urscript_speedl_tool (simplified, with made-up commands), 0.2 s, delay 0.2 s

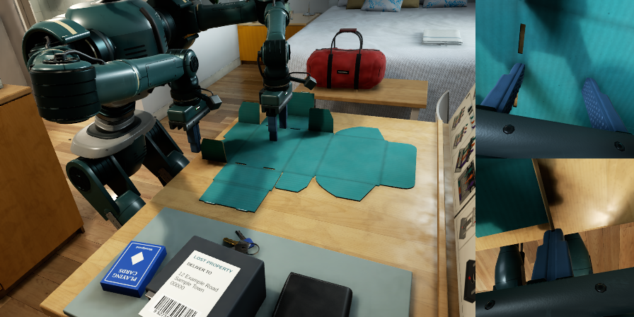R -139 415 771, 1 100 0, -41 1 -91, 0. L 75 435 871, 1 100 0, -42 0 -91, 68. Base. Camera 450, -4 51 86, 100 8 0

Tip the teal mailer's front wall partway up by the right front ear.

right: speedl(in_tool([0.061, 0.001, -0.083, 0.00, 0.00, 0.00]), a=5)
right: rq_move(254)
left: speedl(in_tool([0.000, 0.000, 0.000, 0.00, 0.00, 0.00]), a=5)
left: rq_move(97)
set_base([0.000, 0.000, 0.00])
